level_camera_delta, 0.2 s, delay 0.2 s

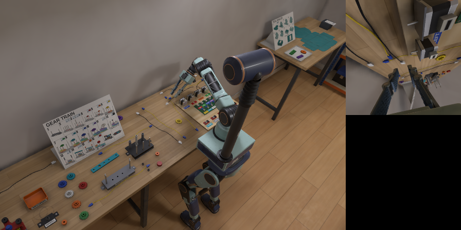R 136 1307 1533, -54 70 -47, 66 1 -75, 32. Base. Camera 1384, 7 71 70, 100 -9 0

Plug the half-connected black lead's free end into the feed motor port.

R495505502499495500500 B500500500
